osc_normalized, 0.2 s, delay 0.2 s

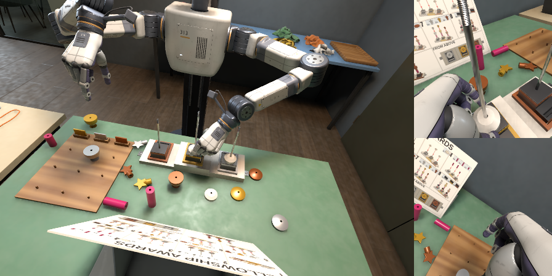R 616 -179 1095, 2 3 -100, 100 -6 1, 54, tips 15 -2 125, 15 90 125, 6 43 75, -10 40 66, -22 39 60. L 567 103 872, -12 -48 -87, -97 25 0, 28, tips 16 -16 125, 15 -73 126, 6 -45 62, -11 -43 56, -22 -42 51. Base. Camera 1067 156 1417, -72 -2 -69, -14 98 12

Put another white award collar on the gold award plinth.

[-0.015, -0.220, -0.175, 0.082, -0.030, -0.153, 0.36, 0.000, 0.051, -0.002, 0.000, 0.001, -0.001, 0.000, 0.000, 0.000, 0.000, 0.000, 0.000, 0.000, 0.000, 0.000, 0.000, 0.000, 0.060, 0.000, 0.000, 0.000, 0.17, -0.007, 0.007, 0.000, 0.000, -0.035, 0.000, 0.000, 0.006, 0.038, -0.002, 0.012, 0.036, -0.004, 0.007, 0.015, 0.000, 0.000, 0.000]
